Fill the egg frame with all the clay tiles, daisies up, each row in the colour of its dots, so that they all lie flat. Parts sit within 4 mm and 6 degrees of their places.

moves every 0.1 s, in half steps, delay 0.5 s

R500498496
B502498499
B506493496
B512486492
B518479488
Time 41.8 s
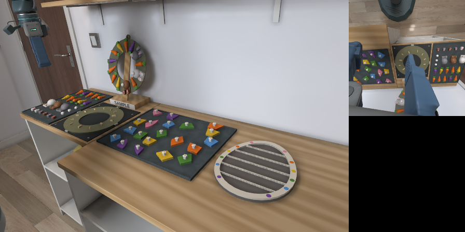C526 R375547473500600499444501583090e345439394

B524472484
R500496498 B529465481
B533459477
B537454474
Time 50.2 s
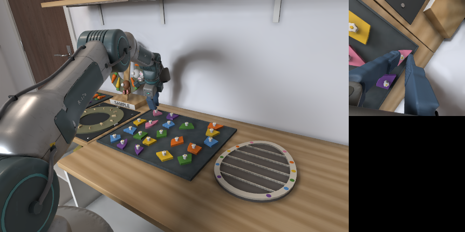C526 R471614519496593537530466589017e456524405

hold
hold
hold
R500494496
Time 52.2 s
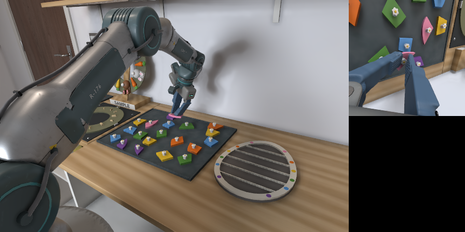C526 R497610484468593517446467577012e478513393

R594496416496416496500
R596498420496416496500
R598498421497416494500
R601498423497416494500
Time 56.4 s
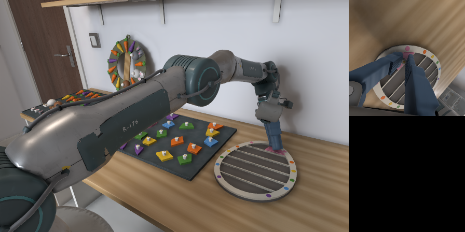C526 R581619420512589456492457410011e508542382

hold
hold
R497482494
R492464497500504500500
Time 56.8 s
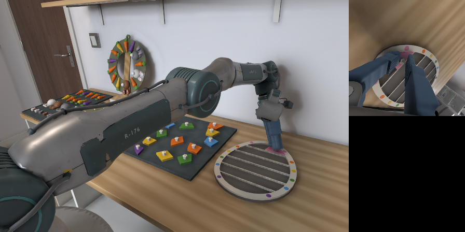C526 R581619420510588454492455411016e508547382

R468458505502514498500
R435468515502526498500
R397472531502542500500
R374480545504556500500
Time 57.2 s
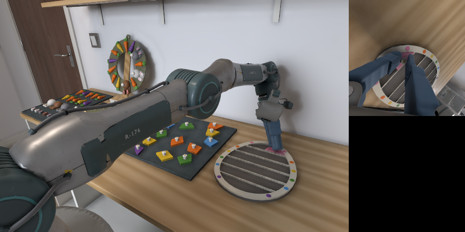C526 R581619420510588455492455411015e508547382

R367484552504564500500
R367488556504566500500
R372492561504566500500
R376496565502566500500
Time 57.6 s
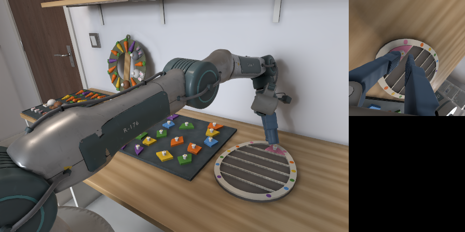C526 R575613422507589454484456412016e506539383

R380496567502566500500
R383500570504566500500
R383498574504566500500
R385498578504566498500
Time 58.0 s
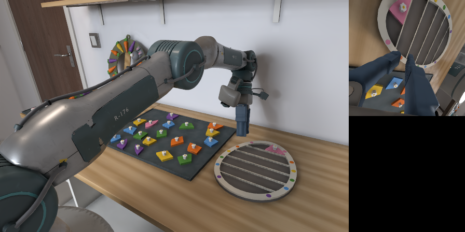C526 R550610432490590457448458425016e499530387

R386498580502564498500
R386498582502564498500
R386500582502566498500
R386500584504566498500
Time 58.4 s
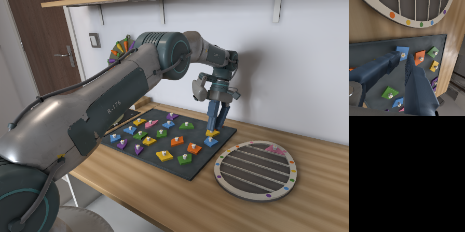C526 R525610446474590466420460456016e491525391

R386504582502566498500
R388508580502564498500
R397514571502558498500
R414514559502548500500
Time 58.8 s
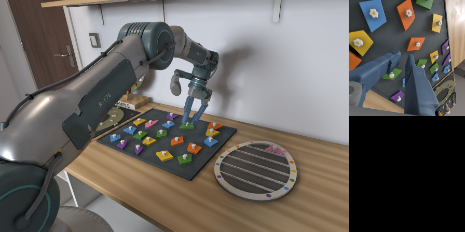C526 R502610462464591481407463495016e482520394

R440512540502534500500
R464510524502522500500
R483504510
R492500503502504500500
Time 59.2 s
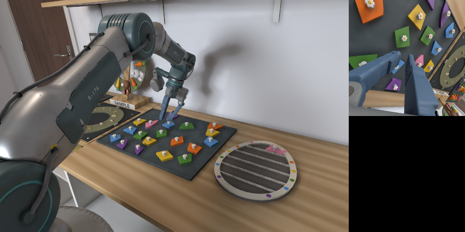C526 R479612478462592498414465537016e471515397

hold
R498498498
hold
hold
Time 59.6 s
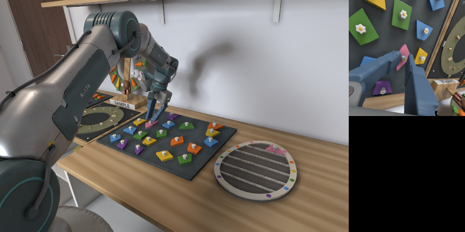C526 R466615487463593507426466558016e464514399

R496510500
R494522503
R494524503
R498514500
R500506498
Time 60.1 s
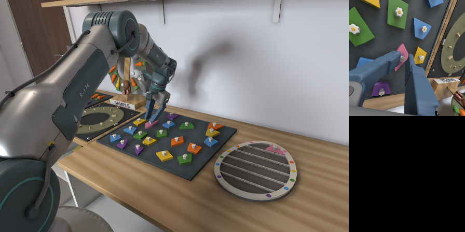C526 R465616488464593509427466559016e464514399

R500500498500502500493
hold
hold
hold
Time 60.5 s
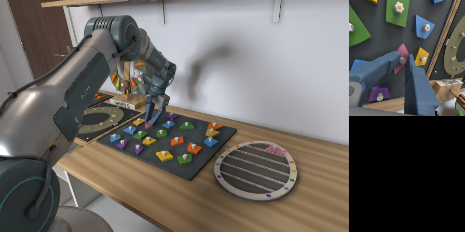C526 R464620489463593508427466559016e464516401

R498494498
R498478498500500500495
R501460494500496500504
R522456482502486498500
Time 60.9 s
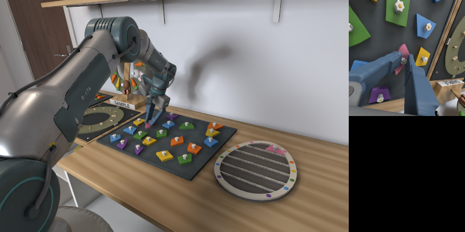C526 R464620489463593509428466560013e464517401

R549466465500470498500
R583474447498452498500
R605478431498436496500
R619482423498430496500
R621486421498428496500
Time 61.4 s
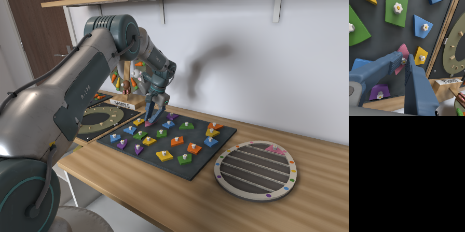C526 R464617489463593508427466559012e464515400

R621490421498428496500
R621492421499428494500
R621494423499428494500
R623494423499428494500
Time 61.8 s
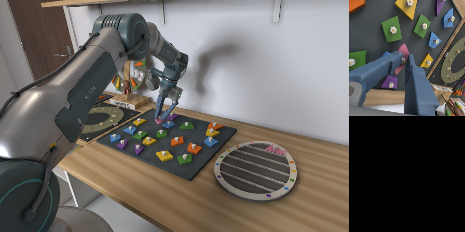C526 R480611480464593497412467534013e471516398

R623496423499428494500
R623496425501428494500
R623496425501426494500
R625498427502426496500
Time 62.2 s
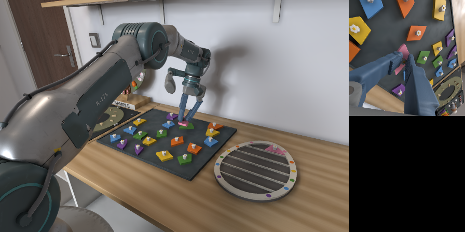C526 R505609465472594481406469487013e481521395

R625500427502428496500
R622504431502430496500
R608508439504436496500
R591514446504446496500
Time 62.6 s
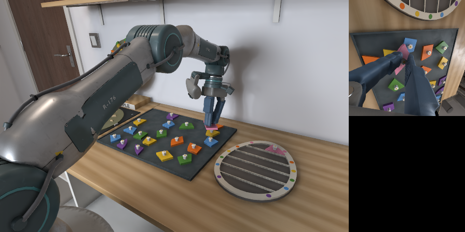C526 R530609450486595471423472443013e489522391

R564514461502462496500
R538510478502476498500
R515504490500488498500
R505500493
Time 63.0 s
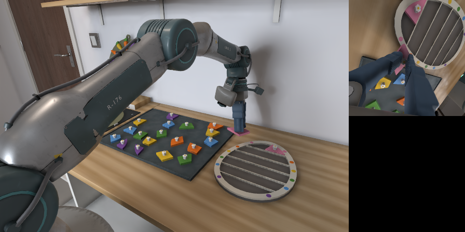C526 R556609436503595470460474412013e497519384

hold
hold
hold
R498510498502500500500
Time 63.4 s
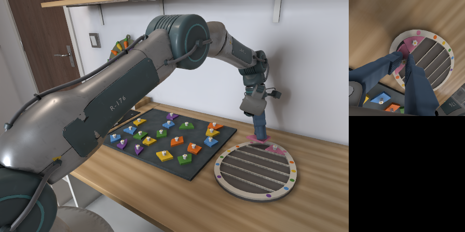C526 R570613429512596474487475404013e501517379

R498522498
R500524498
R500514496
R499506494
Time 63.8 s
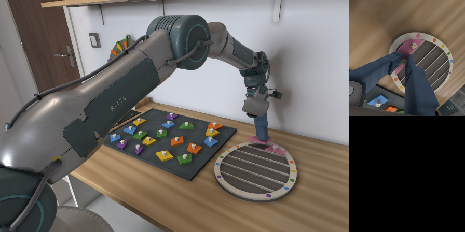C526 R571613428513596474489475404013e502518379

R499500492
R499500494495502494500
R500502496493502491500
R496502498493500491500
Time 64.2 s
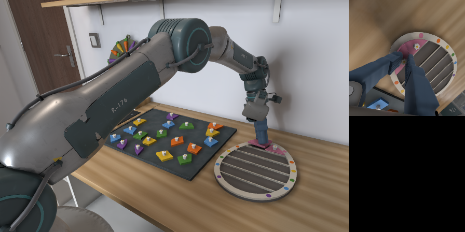C526 R572617428513596474489476404013e502519380

R496498498496500496500
R496498500491500507500
R498502500482500516500
R498506498483500514500
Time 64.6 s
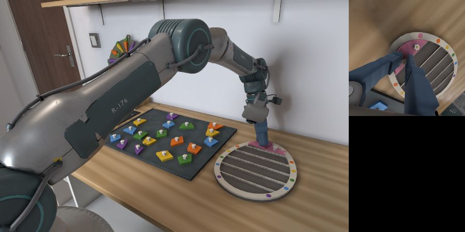C526 R572618427515595473488474404012e502520380

R498504496492500505510
R498498496500500500504
hold
hold
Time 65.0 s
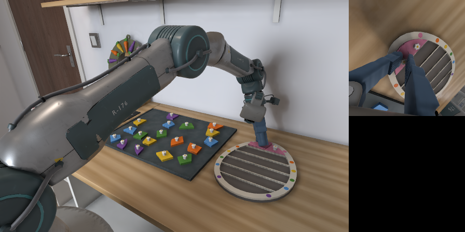C526 R571619428514593467488468406012e502523382

hold
hold
R498478496
R492460497
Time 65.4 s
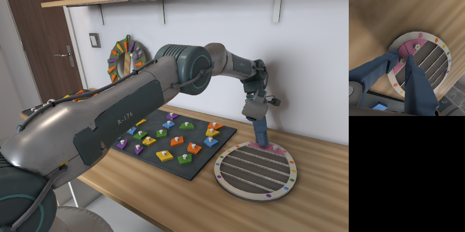C526 R572619427510592462489463408017e504533384

R470452499500502500500
R442460502502504502500
R406470506503508506500
R380480508503510508500
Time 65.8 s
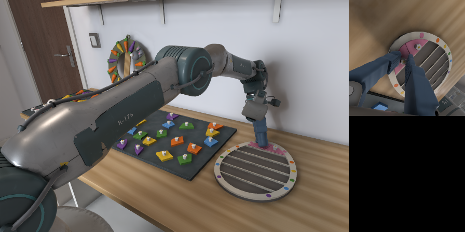C526 R572619428510592462489463408016e504534384

R364490510503510510500
R364496510503510510500
R364502510503512510500
R368506510503512510500
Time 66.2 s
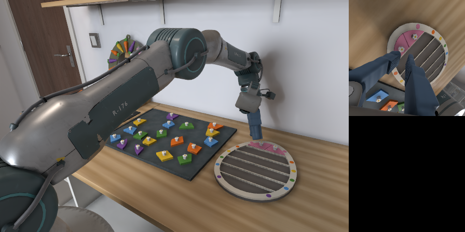C526 R564612428509592462488463408017e500524384

R380512508503510510500
R398516506503508510500
R428520505503506508500
R458518502502504504500
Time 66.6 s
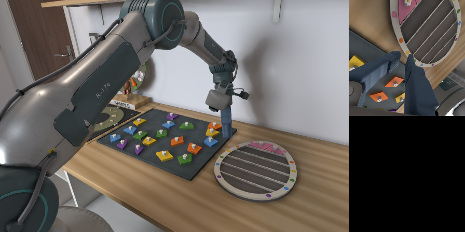C526 R537610430501593464484464408017e489508384

R480510500
R492504499
hold
hold
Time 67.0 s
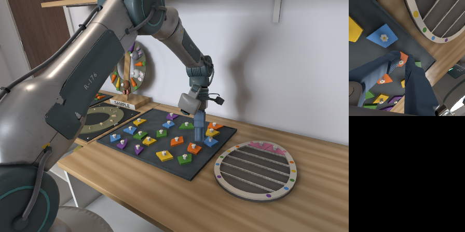C526 R515613432494593465480465409017e480500385

hold
R497508494
R497520490500500502500
R497522490
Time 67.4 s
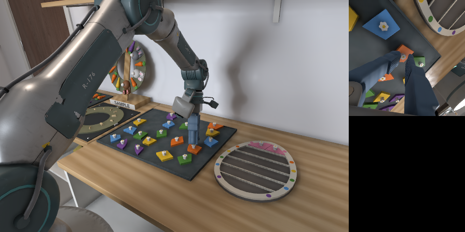C526 R511616432492594466479465409017e478500385

R499514494
R498506496
R498500498502500500492
hold
hold
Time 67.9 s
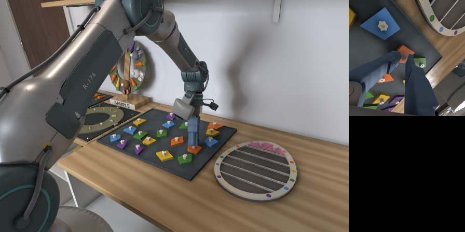C526 R510618431492594466479465409017e479501386

hold
R498496496
R498480496500500500496
R502462496500504500500
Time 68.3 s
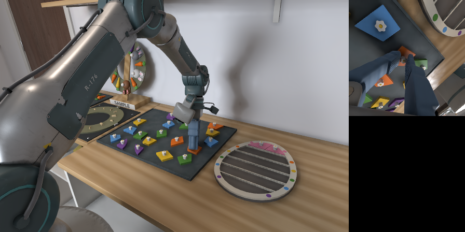C526 R510620431491594466479465409017e479502386

R512458495500518498500
R523468490500534498500
R539476486502554500500
R552478483502570500500
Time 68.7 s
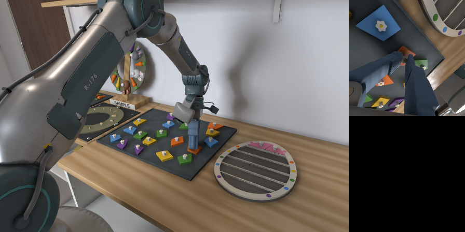C526 R510620431491594466479465409012e479501386

R560480480502580498500
R560486480502582496500
R558488480502582496500
R558490482500580498500
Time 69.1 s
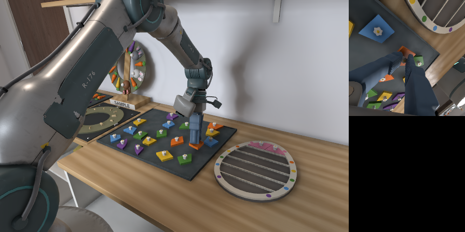C526 R513614430488594467468465412012e480499383

R560492482500580498500
R562496482500580498500
R562496482500580496504
R562494482500580496500
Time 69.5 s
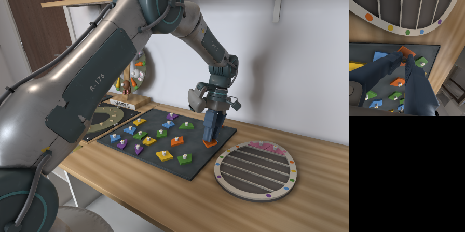C526 R524610427475594478427467440012e490499377

R562494482500582496500
R564494479498582498500
R564496481498580498500
R564496481498580498500
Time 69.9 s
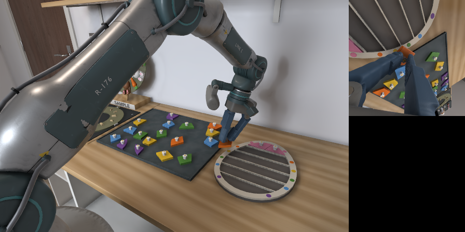C526 R537609424469595494406468490012e498499370

R564496481498582498500
R564498479498582498500
R566502479498580500500
R564506479498580500500
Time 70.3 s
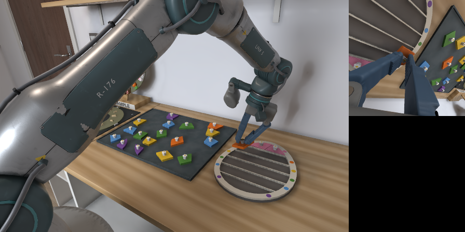C526 R550609421472595510415470544011e504498363

R558510482498572500500
R549512483498560500500
R533510487500542500500
R519508492500526498500
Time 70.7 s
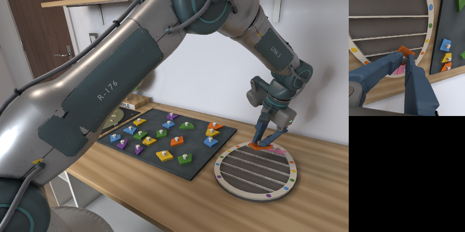C526 R564609417482596522453472584011e507498357

R508502495500512498500
hold
hold
R500496498500500500500
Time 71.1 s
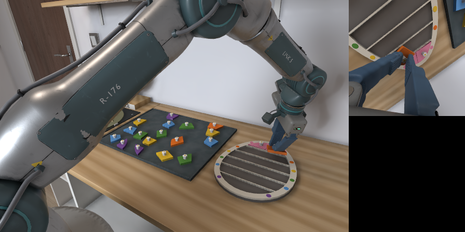C526 R576612414494596526501474596011e510500354

hold
hold
R498498496
hold
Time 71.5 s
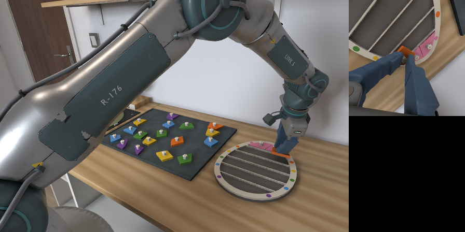C526 R579613413497596527512474596011e511500354

R498498498502500500500
R498504498508500497500
R496514498514498497500
R496518496512498497500
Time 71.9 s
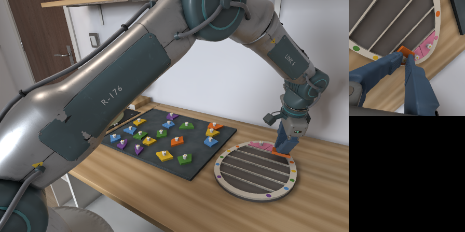C526 R579613413497596527512474596011e511500354

R498518498
R498512498
R498506500
R502500500
